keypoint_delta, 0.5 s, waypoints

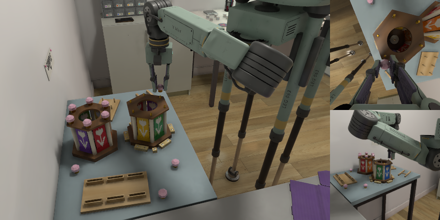R -20 436 753, 0 100 0, -100 0 6, 24. Base. Camera 617, 0 59 81, 100 1 0

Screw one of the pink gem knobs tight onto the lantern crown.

R500504494476500501524500499 B500500500
